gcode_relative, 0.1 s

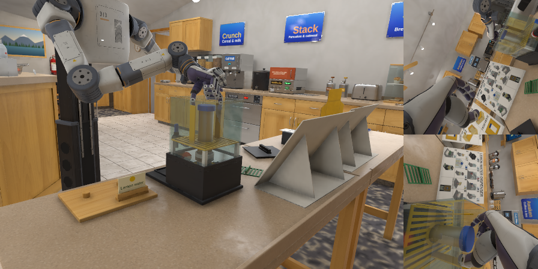R 646 -123 1065, 28 -55 -79, 90 44 1, 48, tips 15 4 124, 15 90 126, 6 44 73, -10 41 63, -22 40 57. L 518 323 1103, 77 0 -64, -49 64 -59, 28, tips 15 -25 124, 23 -68 125, 6 -68 125, -10 -40 66, -21 -39 59. Camera 1012 -919 1174, -42 88 -23, 90 44 4

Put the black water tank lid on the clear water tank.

T1 G91 G1 X0.0 Y0.0 Z0.0 A0.0 B0.0 C0.0 S47.5
T1 M100 (ring) -0.1 0.2 1.4
T2 G91 G1 X0.0 Y0.0 Z0.0 A0.0 B0.0 C0.0 S28.0
